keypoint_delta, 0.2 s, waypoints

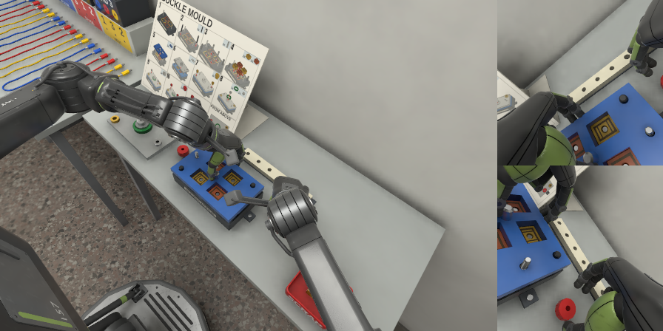R 94 596 297, 0 100 0, 21 0 98, 48, tips 15 15 124, 24 78 125, 6 78 125, -10 40 66, -22 39 59. L -35 578 397, -10 99 -11, -67 -15 -73, 65, tips 14 -7 125, 24 -87 125, 6 -87 126, -10 -43 56, -22 -42 51. Base. Camera 649, 4 82 57, 100 -4 0

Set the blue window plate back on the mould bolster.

R500500500499500495501500504t500500500i500500500m500501500r500500499l500500500 L500502501510502509490498487t502469496i498518498m500516498r500500500l501501501 B500500500
